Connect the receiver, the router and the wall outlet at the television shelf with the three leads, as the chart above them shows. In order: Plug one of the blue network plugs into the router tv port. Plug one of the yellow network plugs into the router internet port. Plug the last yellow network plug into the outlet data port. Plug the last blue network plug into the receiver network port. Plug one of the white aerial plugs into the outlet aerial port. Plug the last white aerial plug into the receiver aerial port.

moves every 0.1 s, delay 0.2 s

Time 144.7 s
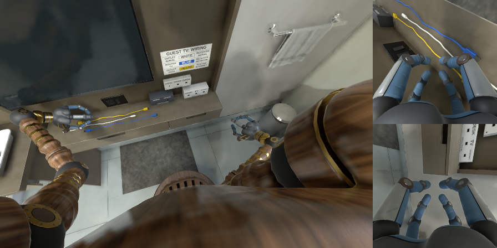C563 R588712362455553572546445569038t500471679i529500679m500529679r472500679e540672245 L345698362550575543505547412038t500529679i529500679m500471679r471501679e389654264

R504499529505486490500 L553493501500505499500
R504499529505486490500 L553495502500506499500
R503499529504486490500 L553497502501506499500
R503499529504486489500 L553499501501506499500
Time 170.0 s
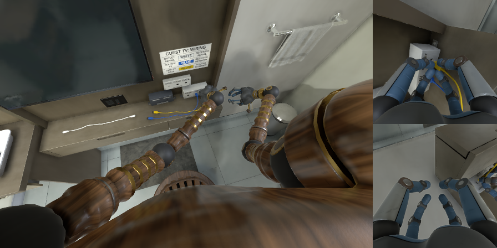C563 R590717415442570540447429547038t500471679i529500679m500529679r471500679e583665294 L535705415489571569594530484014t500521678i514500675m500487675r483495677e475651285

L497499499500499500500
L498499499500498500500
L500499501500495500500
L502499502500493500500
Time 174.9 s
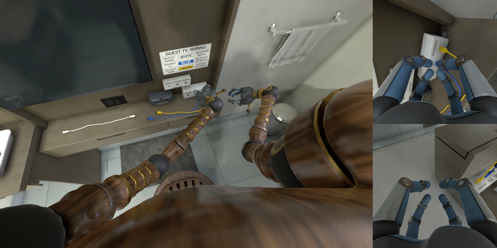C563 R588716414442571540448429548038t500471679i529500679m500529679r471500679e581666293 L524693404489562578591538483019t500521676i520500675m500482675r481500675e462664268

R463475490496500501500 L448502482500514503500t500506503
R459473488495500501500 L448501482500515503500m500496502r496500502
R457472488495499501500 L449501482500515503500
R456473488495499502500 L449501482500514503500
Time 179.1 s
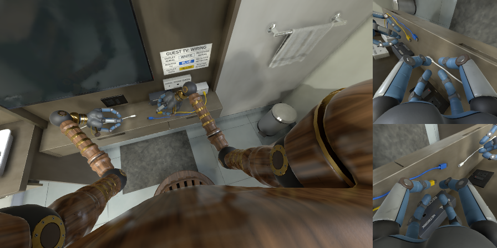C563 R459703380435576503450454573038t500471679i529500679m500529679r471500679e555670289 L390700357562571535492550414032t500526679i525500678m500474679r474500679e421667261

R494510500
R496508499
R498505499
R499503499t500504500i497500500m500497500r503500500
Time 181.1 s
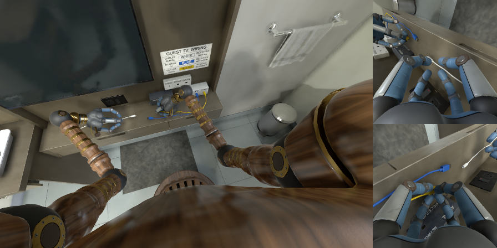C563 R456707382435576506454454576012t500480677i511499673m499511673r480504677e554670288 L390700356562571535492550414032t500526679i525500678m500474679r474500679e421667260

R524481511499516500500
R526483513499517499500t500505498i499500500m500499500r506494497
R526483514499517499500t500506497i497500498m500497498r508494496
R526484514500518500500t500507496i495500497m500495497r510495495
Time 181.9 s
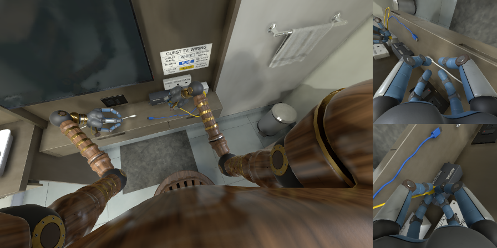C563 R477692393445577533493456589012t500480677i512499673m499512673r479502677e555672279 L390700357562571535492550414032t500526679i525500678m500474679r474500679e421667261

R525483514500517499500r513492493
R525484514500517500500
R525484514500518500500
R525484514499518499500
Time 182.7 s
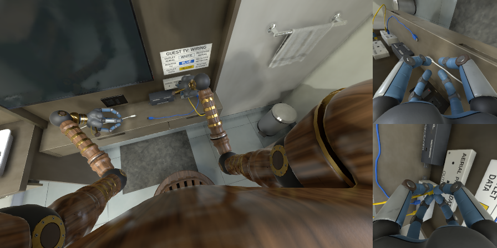C563 R499679407471578555540458581009t500481677i510498672m498510672r480503677e555671283 L390700357562571535492550414032t500526679i525500678m500474679r474500679e421667261

R507499509500510500500t500506497i502502502m502503502r507491497
R504501505500506499500t500504498i504502503m502504503r505492498
Ri505502503m502505503r504493498
R500499500t500503498i505501502m501504502r504494498
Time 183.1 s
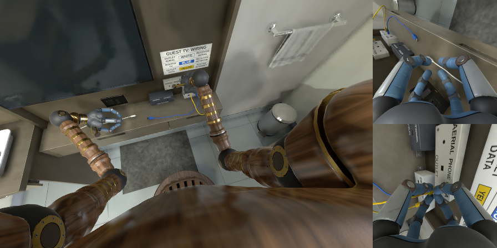C563 R504678412481579559554458573011t500480677i511499673m499511673r479503677e555670286 L390700356562571535492550414032t500526679i525500678m500474679r474500679e421667261

hold
hold
hold
hold
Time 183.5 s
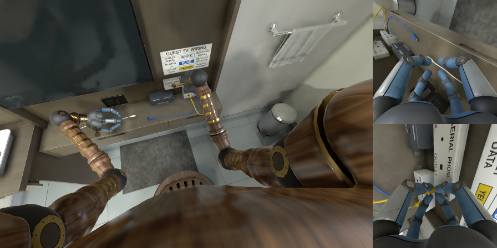C563 R504678413483579559554457573016t500480677i516500675m500516675r478501678e555670286 L390700356562571535492550414032t500526679i525500678m500474679r474500679e421667261

R501499502500496499500
R501499505500493498500
R501499505500494499500
R500500504
R502500502
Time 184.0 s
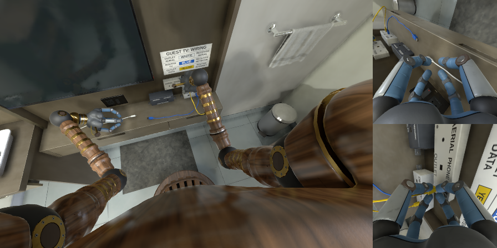C563 R504678414480579558548456576016t500480677i516500675m500516675r478501678e555670289 L390700357562571535492550414032t500526679i525500678m500474679r474500679e421667261

R503499501
R502499501500501500500
R501499501500503500500
R499499500500506500500
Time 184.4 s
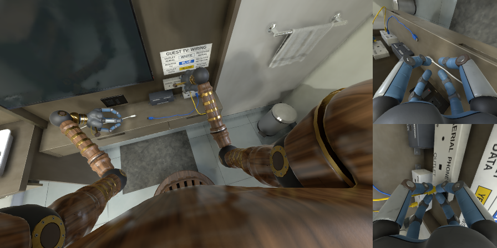C563 R504678415480579558548457576017t500479677i516500675m500516675r478501678e556670289 L390700357562571535492550414032t500526679i525500678m500474679r474500679e421667261

R497499499501507500500
R497499499501505500500
Ri499500499m500499499r507496496
Rt500503499m500501500r507496497
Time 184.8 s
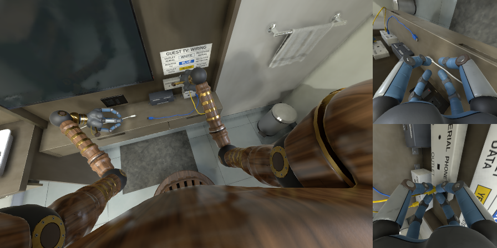C563 R503678415484579559554456572017t500479677i516500675m500516675r477501678e555670290 L390700357562571535492550414032t500526679i525500678m500474679r474500679e421667261

Rt500504498i498500499m500499499r509496495
R501500500t500505498
R501500499504501501500t500510495i491500495m500491495r517496491
R501501499508502502500t500517491i482500489m500482489r526496485
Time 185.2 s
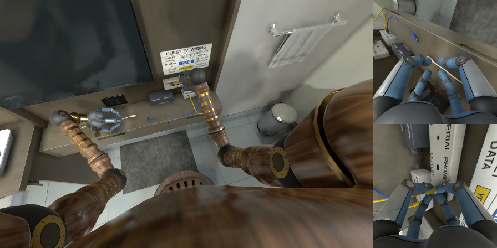C563 R503678415485579560554456572017t500479677i515500674m500515675r478500678e555670290 L390700357562571535492550414032t500526679i525500678m500474679r474500679e421667261

R500501499509503502500t500522486i477500483m500476483r532496478
R500501500509503502500t500523485i477501483m501477483r535493475
R499500502509501502500t500524483i478503482m503477482r538491471
R499500503507500502500t500525483i477504481m504476481r539490470
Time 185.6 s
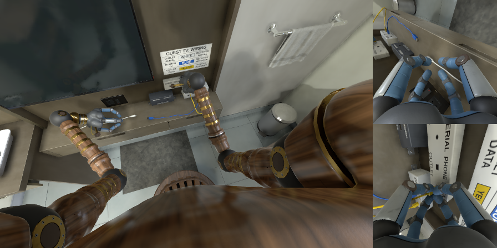C563 R503678416485571569558450564004t500483676i506496669m496506669r481505676e554672281 L390700357562571535492550414032t500526679i525500678m500474679r474500679e421667261

R500499503505500501500
Rt500525482m504477481
hold
hold
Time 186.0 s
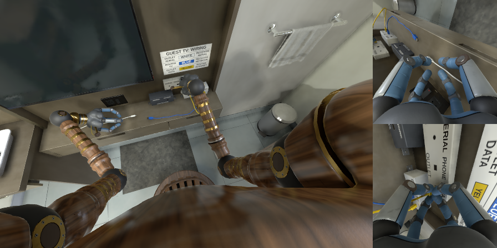C563 R503678416484566573559447561003t500483676i506496669m496506669r481505676e554672277 L390700357562571535492550414032t500526679i525500678m500474679r474500679e421667261

R500499503502501501500
R499499504503502501500
R499499505502502500500
R499499506
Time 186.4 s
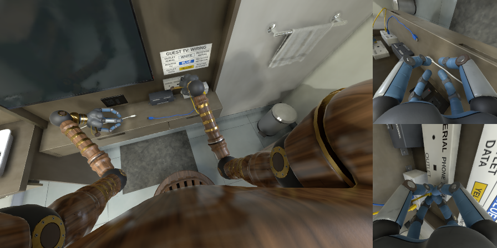C563 R503678416485565574560446559003t500483675i505496669m496506669r481505676e553673276 L390700357562571535492550414032t500526679i525500678m500474679r474500679e421667261

R499499508
R498499509
R498499510r539496469
R498500510
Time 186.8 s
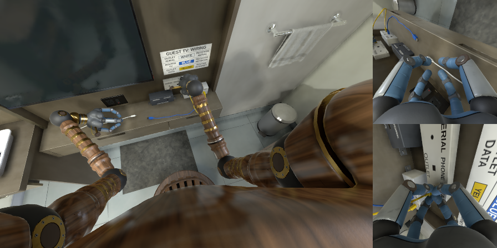C563 R502678417486565574561446559003t500483675i505496669m496506669r481504676e553672278 L390700357562571535492550414032t500526679i525500678m500474679r474500679e421667262

R499499509
hold
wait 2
R500499502501500501500t500513492i488502491m502488491r522497487
R502499498500500500500t500500501i499500500m500499500r501500500
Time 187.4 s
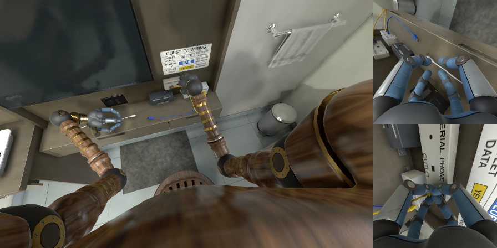C563 R502679418486566574561446559003t500483675i505496669m496506669r481505676e553672279 L390700357562571535492550414032t500526679i525500678m500474679r474500679e421667262

R502499498t500499500i501500500m500501500r499500500
R501499498t500498500i501500500m500501500r499499500
Rt500498499i502500499m501502499r499499499
R501500497t500498499i502500500m501502500r498499499
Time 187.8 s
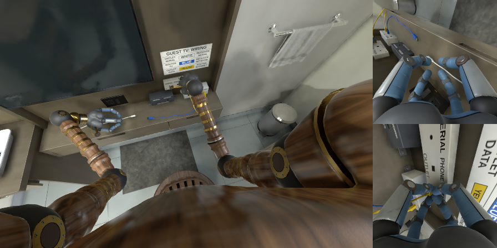C563 R503678417486566574561447559007t500481676i507496670m495507670r479506677e554672277 L390700357562571535492550414032t500526679i525500678m500474679r474500679e421667261

R502498496t500497499i503500500m501503500r497499499
R502496495m500502500
R502492493t500499500r499499500
R503488491500499500500t500498501i508502504m501508504r498498501
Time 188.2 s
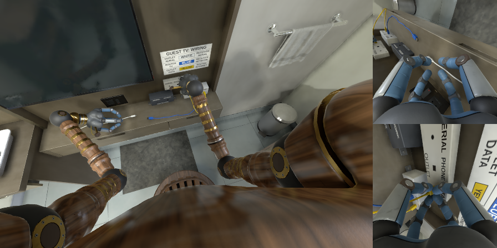C563 R503678416486566574561446559012t500478675i509495669m496510669r477505676e553672276 L390700357562571535492550414032t500526679i525500678m500474679r474500679e421667261

R503483488500496500500t500497503i513503507m503513507r497497502
R501480485500493500500t500496503i514503508m503514508r496496502
R497484483499490499500t500496503i511503506m503511506
R492492481499487499500t500497501i507502503m501507503r498498501
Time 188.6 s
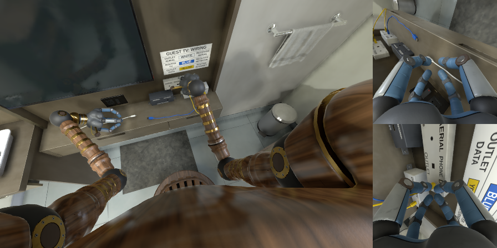C563 R504672411483566574558446561024t500475677i518498674m498519674r474503677e554673274 L390700357562571535492550414032t500526679i525500678m500474679r474500679e421667261

R485502481499484499500m501504502
R480510482499482499500i503500501
R478514483498482498500
R478515483498482498500m500501500
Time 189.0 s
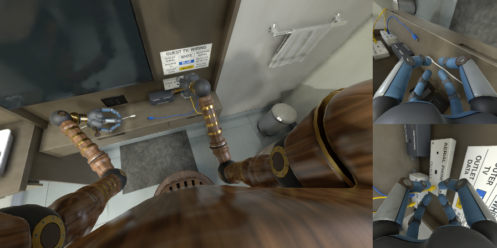C563 R498671403469567568543446573036t500472679i527500678m500527678r472500679e554673270 L390700357562571535492550414032t500526679i525500678m500474679r474500679e421667261

R478515483499482499500i501500500
R478514483499482499500
R478514483498482499500
R478514483498481499500
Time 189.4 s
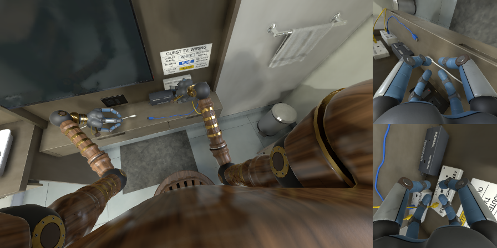C563 R486678395453570554517447583037t500471679i529500679m500528679r472500679e553673268 L390700357562571535492550414032t500526679i525500678m500474679r474500679e421667261

R479514484499481499500
R479514484499482499500
R479514484498482499500
R478513484498482499500
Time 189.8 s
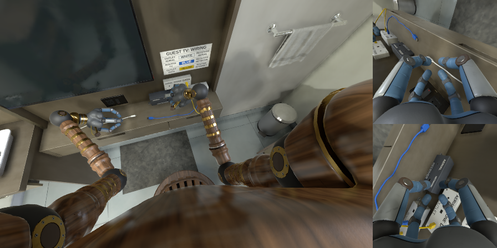C563 R476684388442571539494448585038t500471679i529500679m500528679r472500679e554673271 L390700357562571535492550414032t500526679i525500678m500474679r474500679e421667261

R477514484498482499500
R477515483499482499500
R476515482499482499500
R475515482499482498500e501496522
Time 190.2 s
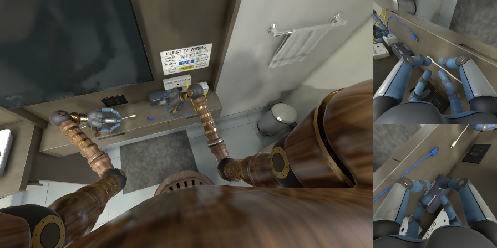C563 R466691380435573521470451582038t500471679i529500679m500528679r472500679e553672277 L390700357562571535492550414032t500526679i525500678m500474679r474500679e421667261

R477514483499484498500
R481513486499487499500
R486509489499490500500
R492504494499494500500
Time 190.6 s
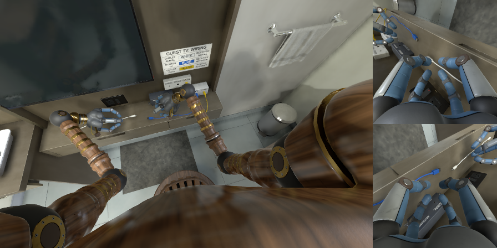C563 R455698372434575503449453572038t500471679i529500679m500529679r472500679e553671284 L390700357562571535492550414032t500526679i525500678m500474679r474500679e421667261

R497501496499497500500
hold
hold
hold
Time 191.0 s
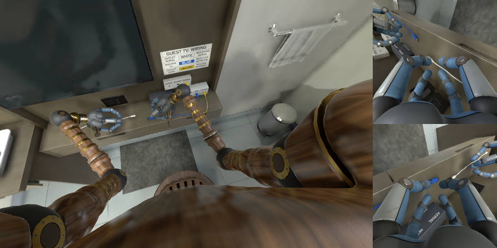C563 R451700369434575496443454568038t500471679i529500679m500529679r472500679e553670286 L390700357562571535492550414032t500526679i525500678m500474679r474500679e421667261

R497501500
R492504500
R486508499
R481512499
R480513498501500500500
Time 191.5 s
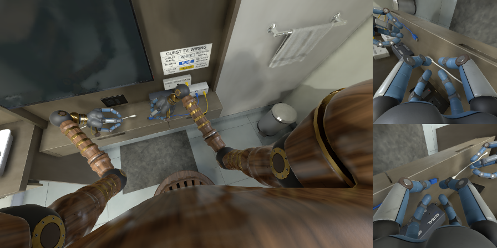C563 R448702370434575496443454568038t500471679i529500679m500529679r472500679e552670288 L390700357562571535492550414032t500526679i525500678m500474679r474500679e421667261

R484512499
R489510499
R495509499
R498506498
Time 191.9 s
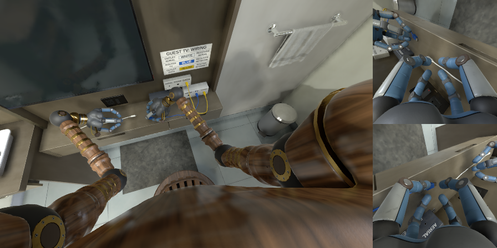C563 R441708369435576497443454568038t500471679i529500679m500529679r472500679e550669291 L390700357562571535492550414032t500526679i525500678m500474679r474500679e421667261

R499503499t500502500i498500500m500497500r502500500
R500503499t500505500i495500500m500495500r504500500
R501504499r505500500
R501504499t500503501i495500500m500495500r505500500
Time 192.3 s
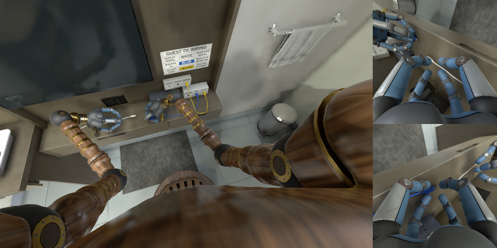C563 R439710369435576497443453568035t500473678i528500679m500528679r472500679e550669290 L390700357562571535492550414032t500526679i525500678m500474679r474500679e421667261

R501504500i495500500m500495500r504499500
Rt500497501i495500500m500495500r498499500
R500503500t500499500i497500498m500497498r503498498
Rt500502499i494500496m500494496r508497496
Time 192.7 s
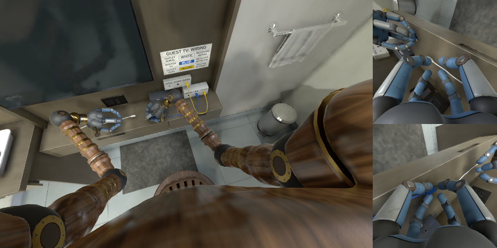C563 R439711370434575497443453568022t500480678i522500679m500521679r477502679e550669291 L390700357562571535492550414032t500526679i525500678m500474679r474500679e421667261

Rt500504499i493500495m500493495r509497496
Rr509497496
hold
Rr509495496
